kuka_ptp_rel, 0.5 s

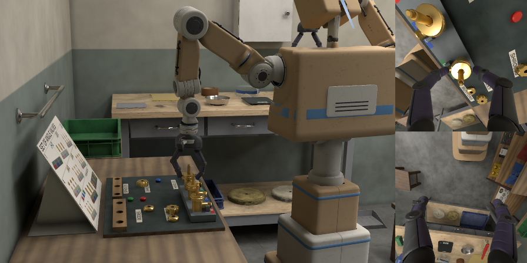R joints 155 -13 -146 64 -63 85 63, 393 -114 452, 0 0 -100, 0 100 0, 126, tips 0 -74 146, 0 74 147. L joints 12 130 -92 137 -9 -7 -36, 26 520 87, 0 0 -100, 58 82 0, 46, tips 0 32 146, 0 -31 146. Torso joints 517. Base. Camera -1484 967 609, 93 -29 -23, -30 -95 1

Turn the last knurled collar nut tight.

L: PTP_REL {A1 0.72, A2 -0.02, A3 -0.05, A4 0.09, A5 -0.73, A6 -0.25, A7 59.47}
L: GRIP(46.7)
